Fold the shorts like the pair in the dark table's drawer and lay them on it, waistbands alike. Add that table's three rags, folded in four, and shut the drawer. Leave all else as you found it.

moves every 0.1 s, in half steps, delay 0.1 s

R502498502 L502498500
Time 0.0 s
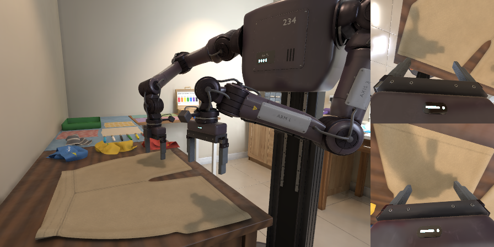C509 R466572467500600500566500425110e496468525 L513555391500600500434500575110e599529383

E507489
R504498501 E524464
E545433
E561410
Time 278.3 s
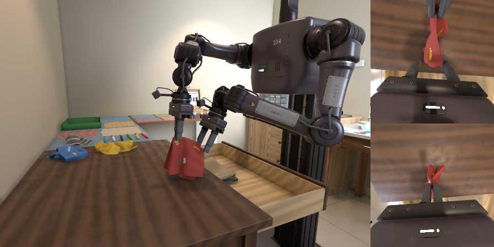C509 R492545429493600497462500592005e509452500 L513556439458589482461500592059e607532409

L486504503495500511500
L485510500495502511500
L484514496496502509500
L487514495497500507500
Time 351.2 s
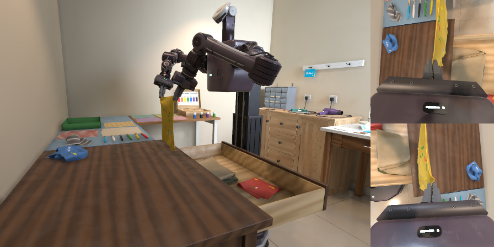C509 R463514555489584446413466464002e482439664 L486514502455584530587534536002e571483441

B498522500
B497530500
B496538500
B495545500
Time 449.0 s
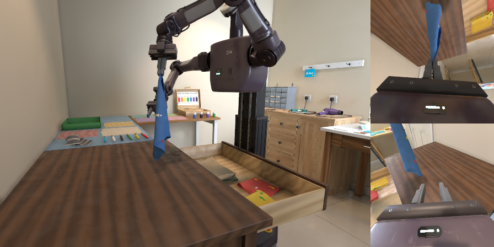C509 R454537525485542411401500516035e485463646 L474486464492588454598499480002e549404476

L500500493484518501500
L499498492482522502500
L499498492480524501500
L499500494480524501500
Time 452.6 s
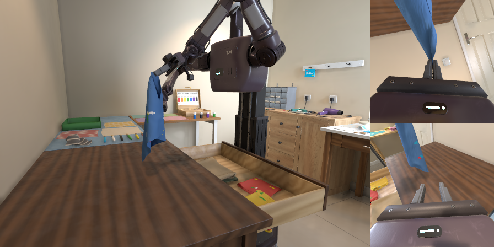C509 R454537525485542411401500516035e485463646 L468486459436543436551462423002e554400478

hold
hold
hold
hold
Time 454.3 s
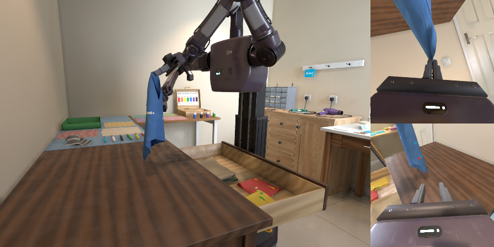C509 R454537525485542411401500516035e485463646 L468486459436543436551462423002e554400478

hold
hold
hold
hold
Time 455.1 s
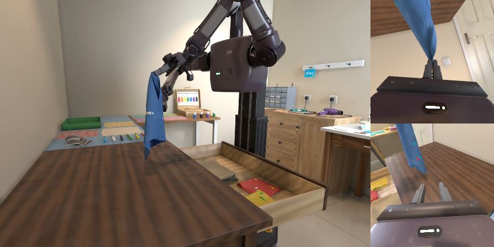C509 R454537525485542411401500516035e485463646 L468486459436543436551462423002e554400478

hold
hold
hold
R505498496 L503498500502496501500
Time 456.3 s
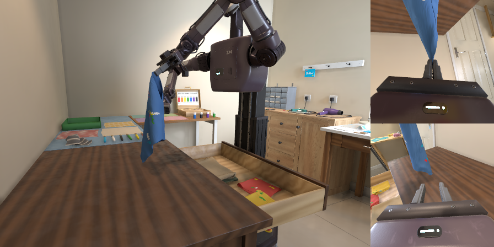C509 R460539518484536408401500517035e479466640 L469487459452555431570476432002e552402477

R518500478493500503500 L507498497516480501500
R519502479493500503500 L506498499516480501500
R521502481493500500500 L506500499516480501500
R520502482493500500500 L507500500516478501500e493502507
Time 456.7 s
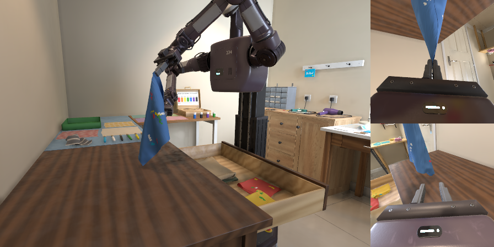C509 R464539513484530406401500517035e476469636 L470487458464564433581486443002e550404476

R518502481493500503500 L507500500516478501500e495498518
R519502479493500503500 L507498500516480501500
R521504481494502501500 L506498499516480501500
R519502479494502501500 L506498499516478501500
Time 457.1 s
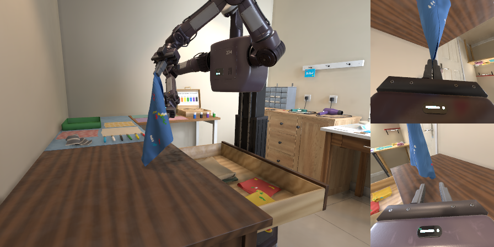C509 R468540509483525405402500518035e473473631 L470487459474572436589493456002e550404477

R519502479494500501500 L506500499516478501500
R519502479493500503500 L507500500516480501500e491508499
R521502481493500503500 L507498500516480501500e495502507
R521502481494500501500 L506498502516480501500
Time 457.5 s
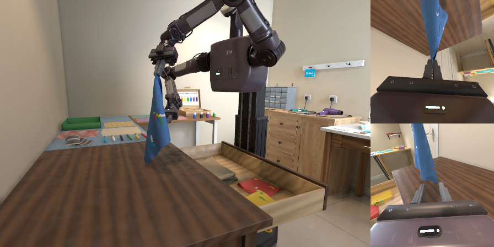C509 R471541505482521404402500518035e470477626 L471487459482579441595498468002e549405476

R518502481494500501500 L506498502516480501500
R519502479493500503500 L506500502516478501500e492506504
R521504481494502501500 L506500502516478501500e495500511
R518502481494502501500 L506498502516480501500
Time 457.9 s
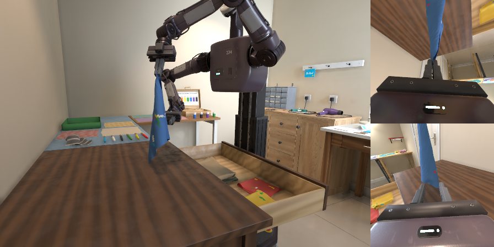C509 R475542500482516403402500518035e469482621 L471487459490586449599502484002e548405477

R520502482493500503500 L506496502516480501500
R521502481492500501500 L506498502516480501500
R519502479494500501500 L506500502516480501500e492508501
R519502479494500501500 L506498502516480501500
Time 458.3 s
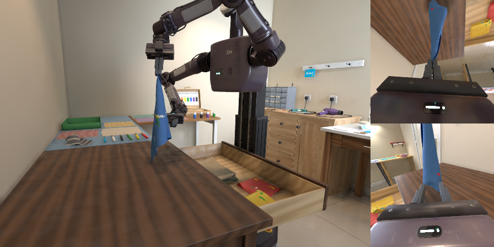C509 R479543496482511402402500519035e468487616 L472487460497591459600503500002e547406475

R518502481493500503500e497522469 L505496503516480501500
R521502481494500501500 L505498503517478500500e490508500
R521502481494502501500 L504500501517478500500
R518504481494502501500 L503498502516480501500e494508498
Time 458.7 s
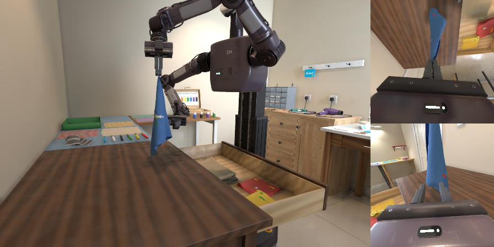C509 R483544491481506402402500519035e468492610 L472487460503596473598502519002e546407474

R518502481493500503500 L505498503516480501500
R520502482493500503500 L505496503513480502500
R519502484494500501500 L506498502513482502500
R514502488497500500500 L506498502512486501500
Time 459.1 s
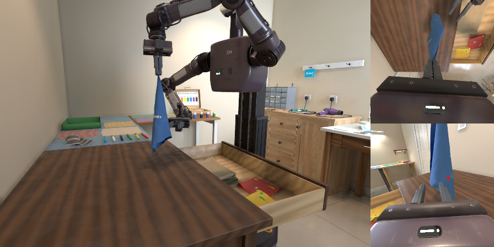C509 R486544488481502402402500519035e470497605 L472486461504598483595501531002e546409472

R510500490497500500500 L503498502509490501500e494504501
hold
hold
L504500501500500500500
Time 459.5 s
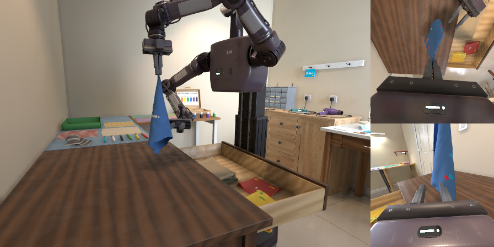C509 R487545486481500402402500519035e470499604 L472486461505599487594500535002e546409472

hold
hold
hold
L507500497
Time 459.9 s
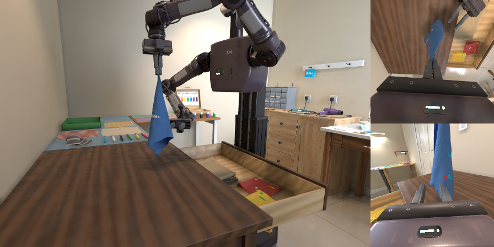C509 R487545486481500402402500519035e470499604 L472486461505599487594500535002e546409472

hold
hold
hold
hold
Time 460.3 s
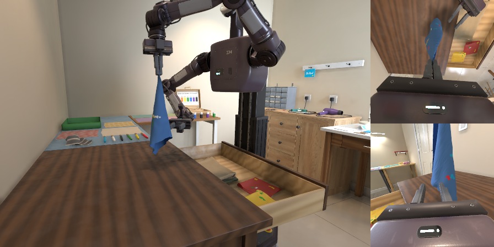C509 R487545486481500402402500519035e470499604 L473487461505599487594500535002e546409471

hold
hold
hold
hold
hold
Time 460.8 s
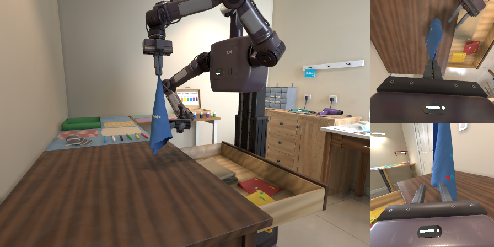C509 R487545486481500402402500519035e470499604 L473487461505599487594500535002e546409471

hold
hold
hold
hold
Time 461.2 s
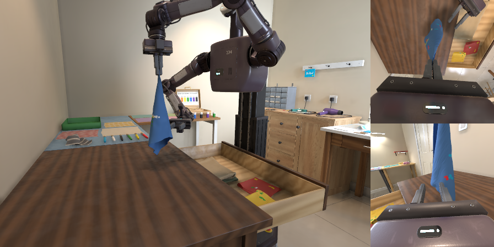C509 R487545486481500402402500519035e470499604 L473487461505599487594500535002e546409471

hold
hold
R503494495500502500497 L504498498500496500500
R503488492500504500500 L504498498500492500500
R502484490500506500500 L506500499500490500500
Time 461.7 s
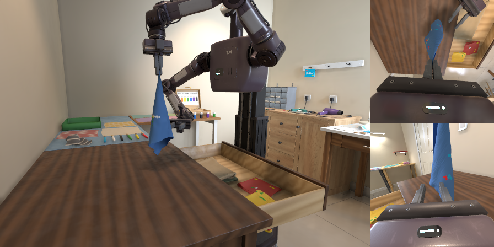C509 R487544486480500402402500520035e470499603 L472486461505599487593500537002e546409472

R502480487500508500500 L506500499500488500500
R503476485500508500500 L506498499500486500500
R503474482500508500497 L504498501498484499500e491504513
R503474482499508502500 L504500501498484499500
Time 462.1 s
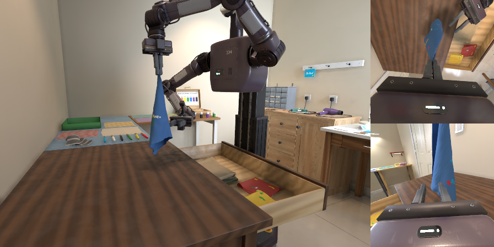C509 R487540483474500403403500526029e470500601 L473486461507599487589500546002e545409473

R501474484499510502500 L504498501500486500500e494502513
R501474484500510500500 L506500499500484500500
R501474484500508500500 L507498497500484500500
R501474484500508500500 L506500499500484500500
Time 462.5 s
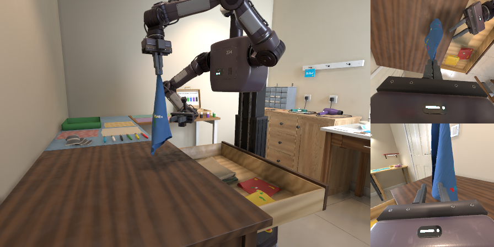C509 R487534479467500405405500533029e471502598 L473486461509599488583500556002e544410474

R503474482500508500496e498504474 L504500501500484500500e493504510
R503476482500508500500 L504498501500486500500
R501474484500510500495 L506498499499486502500
R503476485500510500500 L506500499500484500500
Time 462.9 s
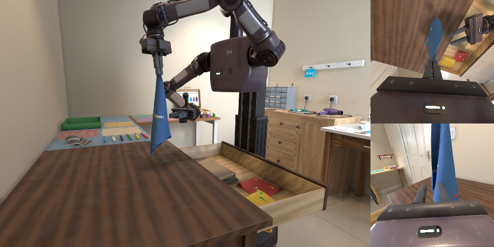C509 R486529475461500408408500539029e471503593 L473486461510599489576500565002e544410475

R503478485500508500500 L506500499500486500500
R502484490500506500500 L504498498500490500500e494502513
R502486494 L504498501500492500500e495500514
R502492497
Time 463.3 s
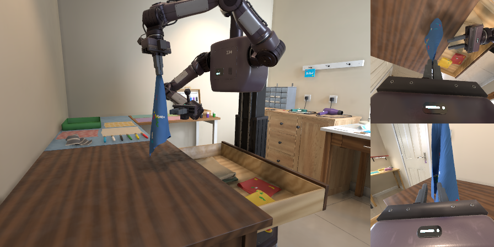C509 R487525472456500410410500544024e472505590 L473486460511599490569500572002e543410476

R503496500
hold
hold
hold
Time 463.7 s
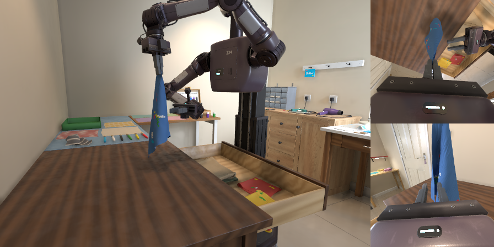C509 R486524472456500410410500544024e472505590 L473486461511599490568500573002e543410476

hold
hold
hold
hold
hold
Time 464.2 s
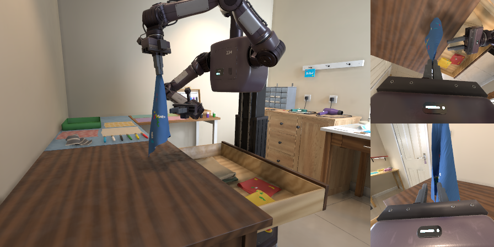C509 R486524472456500410410500544024e472505590 L473486461511599490568500573002e543410476

hold
hold
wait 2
R500498493
R498500486
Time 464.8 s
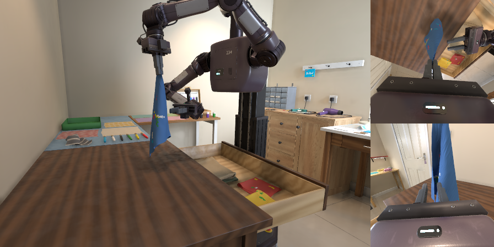C509 R486524472456500410410500544024e472505590 L473486461511599490568500573002e543410476

R495500479
R493500475502502501497
R490502473
R490502473500500500500
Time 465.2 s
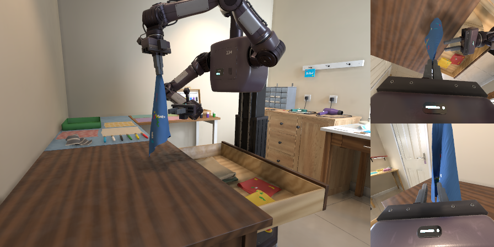C509 R484524467455500410410500545024e472505586 L473486461511599490568500573002e543410476

R491504471
R490506473
R491510474
R491512479
